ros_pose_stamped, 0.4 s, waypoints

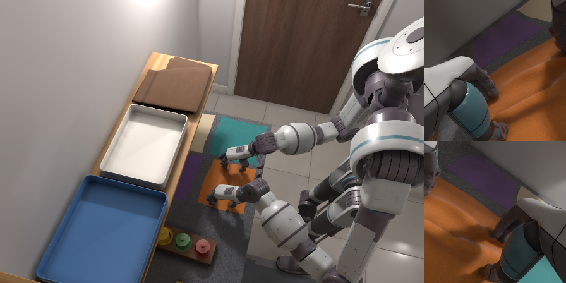R 477 -28 21, 2 0 -100, 100 -4 2, 56, tips 21 19 153, 30 96 155, 6 96 155. L 483 164 21, 3 0 -100, -100 3 -3, 56, tips 21 -19 153, 30 -95 154, 6 -96 155. Base. Camera 420 898 1522, 10 -57 -82, -97 -23 4
right_pose: {position: {x: 0.4769, y: -0.0280, z: 0.0207}, orientation: {x: 0.722, y: 0.692, z: 0.009, w: 0.007}}
right_gripper: {position: 0.0564}
right_thumb: {thumb_x: 0.0213, thumb_y: 0.0189, thumb_z: 0.1528}
right_index: {index_x: 0.0296, index_y: 0.0955, index_z: 0.1548}
right_middle: {middle_x: 0.0059, middle_y: 0.0958, middle_z: 0.1547}
left_pose: {position: {x: 0.4831, y: 0.1639, z: 0.0210}, orientation: {x: -0.695, y: 0.719, z: -0.010, w: 0.009}}
left_gripper: {position: 0.0558}
left_thumb: {thumb_x: 0.0213, thumb_y: -0.0193, thumb_z: 0.1526}
left_index: {index_x: 0.0296, index_y: -0.0951, index_z: 0.1544}
left_middle: {middle_x: 0.0058, middle_y: -0.0959, middle_z: 0.1546}
base: {forward: 0.0000, left: 0.0000, turn_left: 0.000}

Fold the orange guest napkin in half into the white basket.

right_pose: {position: {x: 0.4764, y: -0.0280, z: 0.0193}, orientation: {x: 0.721, y: 0.692, z: 0.010, w: 0.008}}
right_gripper: {position: 0.0548}
right_thumb: {thumb_x: 0.0219, thumb_y: 0.0200, thumb_z: 0.1533}
right_index: {index_x: 0.0297, index_y: 0.0954, index_z: 0.1549}
right_middle: {middle_x: 0.0059, middle_y: 0.0961, middle_z: 0.1548}
left_pose: {position: {x: 0.4832, y: 0.1639, z: 0.0207}, orientation: {x: -0.695, y: 0.719, z: -0.011, w: 0.010}}
left_gripper: {position: 0.0545}
left_thumb: {thumb_x: 0.0213, thumb_y: -0.0207, thumb_z: 0.1535}
left_index: {index_x: 0.0295, index_y: -0.0944, index_z: 0.1548}
left_middle: {middle_x: 0.0059, middle_y: -0.0961, middle_z: 0.1549}
base: {forward: 0.0000, left: -0.0001, turn_left: 0.000}
